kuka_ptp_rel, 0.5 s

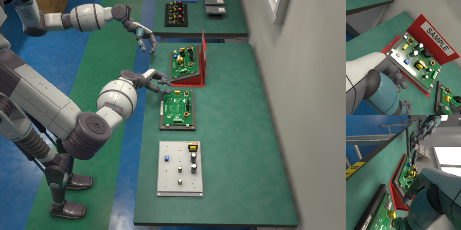R joints 68 26 -102 104 -18 -39 22, 607 157 75, 82 6 -57, -3 100 7, 20, tips 22 29 153, 22 86 155, 9 54 92. L joints -10 30 24 106 76 -58 43, 492 427 101, 27 -87 -41, -78 -45 44, 30, tips 22 -33 153, 30 -83 154, 6 -83 154. Torso joints 546. Base. Camera 669 -1013 1122, -2 69 -73, 100 4 1

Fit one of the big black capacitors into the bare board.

R: PTP_REL {A1 -0.61, A2 6.52, A3 2.81, A4 3.81, A5 2.73, A6 -7.49, A7 2.60}
R: GRIP(19.5)
L: PTP_REL {A1 0.01, A2 0.00, A3 0.01, A4 -0.08, A5 0.06, A6 -0.01, A7 -0.07}
L: GRIP(30.2)
